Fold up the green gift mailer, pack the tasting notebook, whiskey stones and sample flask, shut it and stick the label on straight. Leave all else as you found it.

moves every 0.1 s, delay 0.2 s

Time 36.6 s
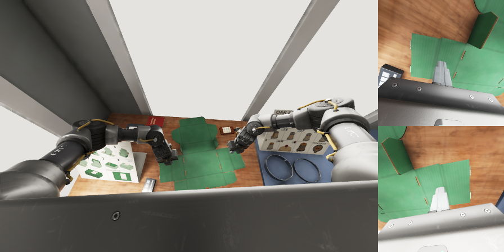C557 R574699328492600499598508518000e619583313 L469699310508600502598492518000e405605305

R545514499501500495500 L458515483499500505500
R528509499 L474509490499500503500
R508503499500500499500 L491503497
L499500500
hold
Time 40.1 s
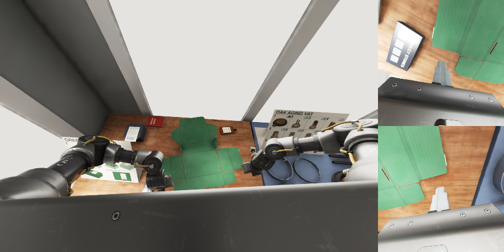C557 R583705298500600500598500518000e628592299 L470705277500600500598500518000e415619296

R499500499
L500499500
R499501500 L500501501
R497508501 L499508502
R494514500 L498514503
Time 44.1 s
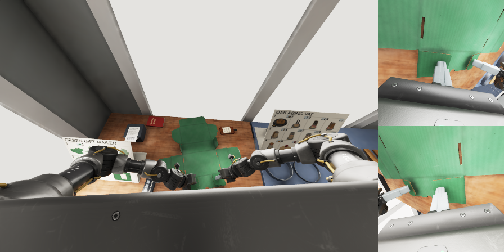C557 R542708290451587492585550515000e623604295 L509708284549587508585450515000e415624290

R501456500500509477540e486479533 L500463512491485506540
R503453501500512476540e477482536 L501471518490480505540
R505462502500514480540e466488535 L503489520489479502540
R506472502500518484540e464491532 L506499521488477500540
R508485503499526489540 L507504524488474499540
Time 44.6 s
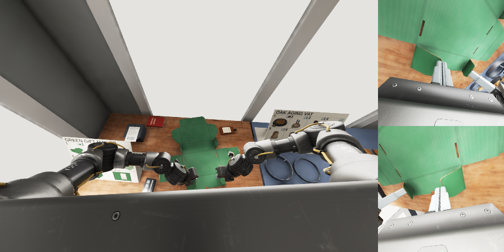C557 R543693290474596496596526504009e617598305 L510697289543590508583458537008e416622293

R509494502498532494540 L508507527487471498540
R509499500498535496536 L509507528487471497534
R510500500498535496500 L509507528487471498500
R510501500498535497500 L509507529487470498500
R510503501498534497500 L509507528487471498500e517503499
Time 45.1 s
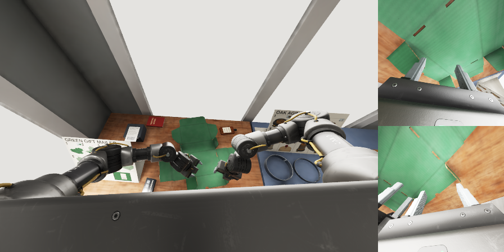C557 R547686291492600502586508449088e607597313 L514700304542591507547472584085e423625291

R512506502498534497500 L508508528487471498500
R513507502498534497500 L507509529488473498500
R513507501498533497500e505501496 L505515528490477498500
R511506501498527498500e504499497 L504516524493483499500
R506503501499516499500 L501511515496491500500
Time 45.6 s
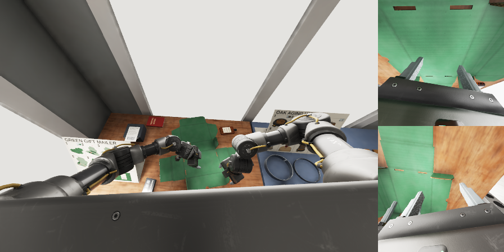C557 R553688292498600501538502407088e610598311 L518704320542591507496495600085e434626290

R502501500500507499500 L500504507499496500500
hold
hold
R500500500
hold
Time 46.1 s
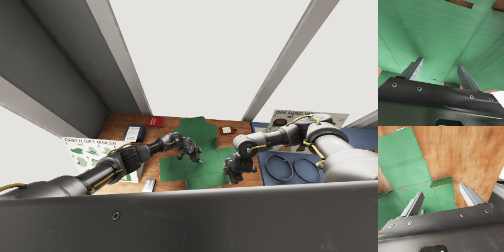C557 R556689292500600500517500401088e611598310 L519709326541591507482500598085e438626291

R501509500 L501502500
R501530499 L501509500
R501541500 L501512499
R500534502
R499516506
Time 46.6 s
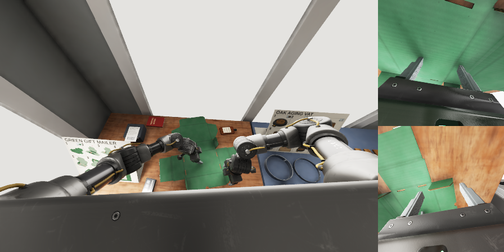C557 R556698292501600500517500401088e611603306 L519710326542591507483500598085e439626291

R499495511
R498481514
R498476517
R497477523e497481517
R496480530
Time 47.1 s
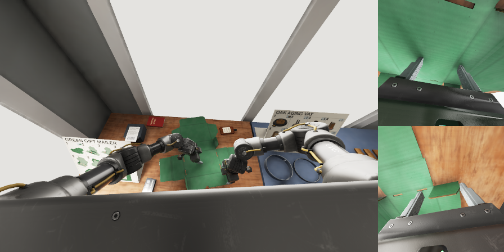C557 R555699296500600500517500401089e611601308 L519710326542590508483500598085e439626291

R495485535
R494492538
R494498537
R495504533
R492506518502500502491
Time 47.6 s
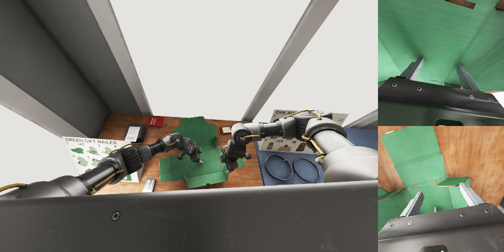C557 R553690311501600498517498402089e607593316 L519710327542590508482500598084e439626291

R483501489501500503500
R476500466501500506500
R473506456500500511500e508519484
R474513453498500516500e518522474
R474518454497500518500
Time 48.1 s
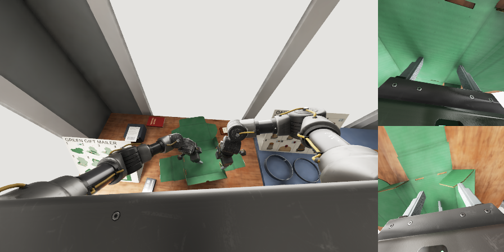C557 R544690307494600499517500402080e606598314 L520710326542590508482500598084e439626291

R472523460497500519500
R467529468497500519500
R463531478498500516500
R458527489499500509500
R461520499e467520501
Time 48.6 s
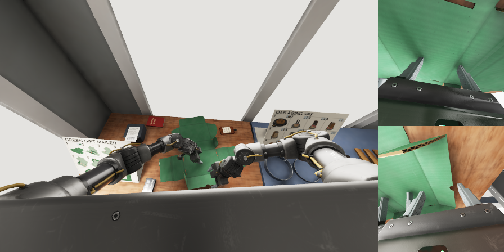C557 R528702286464593493517500401080e611613296 L519710326542591508482500598084e438626291

R473510506e475509507
R487501509
R495493508
R499487507
R500485509
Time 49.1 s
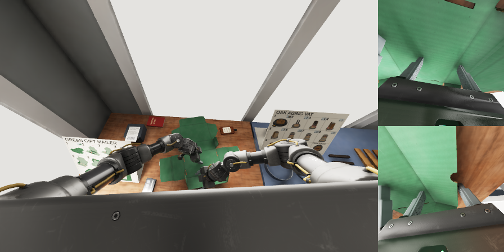C557 R514709286459591493517500401080e601618298 L520710326542590508482500598084e439626291

R499485512
R498485514
R498485515500500501460
R499488511500500501460
R499492507500501500460
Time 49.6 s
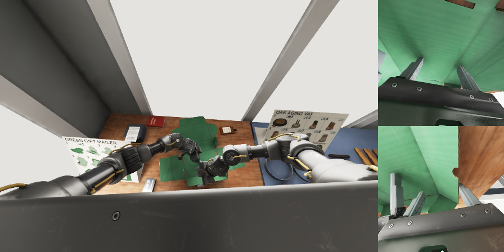C557 R513700291459591493518500402080e601614303 L519710326542590508482500598084e439626291

R500495506500501500460
R500499505500500500460
R500504504500500500460
R500506503
R500505503
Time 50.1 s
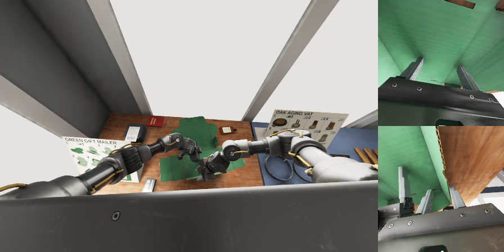C557 R513697293459591492518500402041e601612304 L519710326542591508482500598084e439626291

R500504503
R500504503
R500504503
hold
hold
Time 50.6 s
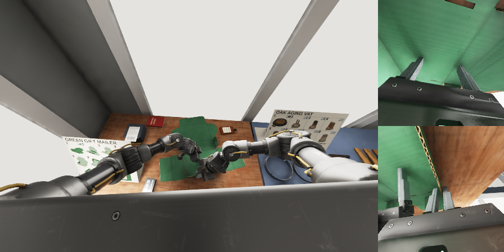C557 R513699294458591493518500402003e601613304 L519710326542591508482500598084e439626291

R503503501
R504503502500499500500 L499505500499500501504
R505503502 L493493507499500506500
L484481515498499512500
L476480523497499515500
L465489526497500516500
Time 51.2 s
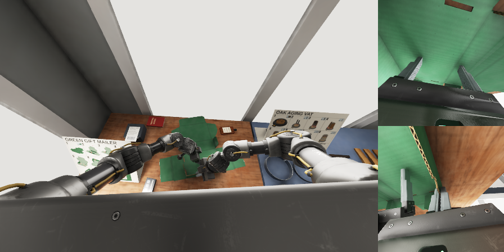C557 R513699294458590493519501402003e602613304 L518709327538592507482500598088e439625292

R501503500 L459495524497500516500
L456498520497500515500
L454502509497500514500
L456505499498500512500
L473501492499500508500
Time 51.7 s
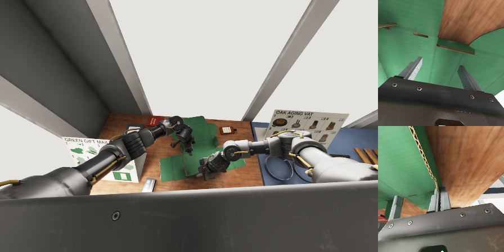C557 R513699294458590493519501402003e602613303 L499703338512599502482500598088e442615303

L492494490
L502486489
L503481487e492499501
L504480483e492497502
L504481479e494496503
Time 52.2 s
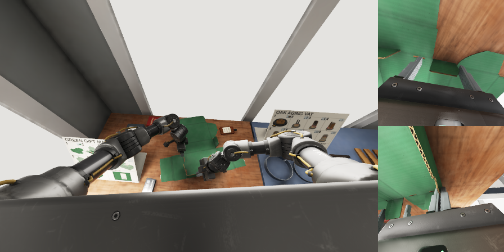C557 R513699294458590492519501402003e602613303 L487701335500600500481500598089e437616303

L505485475e494494506
L506490472498500500477e495491509
L505496471e497492507
L505500472e498495504
L504505474e500498502
